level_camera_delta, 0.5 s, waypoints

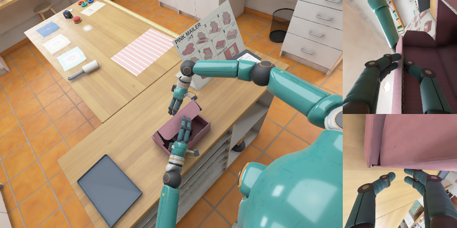R -128 804 551, -40 84 -36, -34 -50 -80, 18, tips 0 -18 146, 12 17 147, -12 17 146. L -66 694 423, 28 -26 92, -32 88 35, 0, tips 0 8 145, 12 -6 146, -12 -10 148. Base. Camera 1697, -15 82 55, 98 18 0

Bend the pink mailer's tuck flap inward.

R500501498500499500502t500501499i500504501m500500500 L511491478492500493512t500510500i500490500m500491500 B500500500
